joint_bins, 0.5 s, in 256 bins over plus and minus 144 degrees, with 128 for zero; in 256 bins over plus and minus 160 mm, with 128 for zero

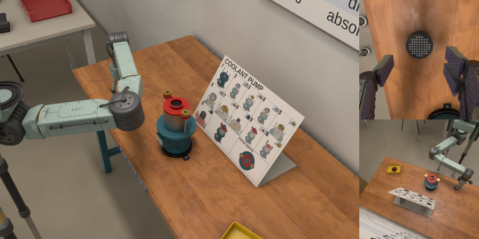R joints 27 96 -84 110 -83 94 -13, 634 222 851, -1 -1 -100, 99 12 -1, 74. Torso joints 613. Base. Camera 393 -960 1809, 28 68 -68, 93 -38 0

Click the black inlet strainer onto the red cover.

128 127 127 128 127 127 128 157 128 128 128 128
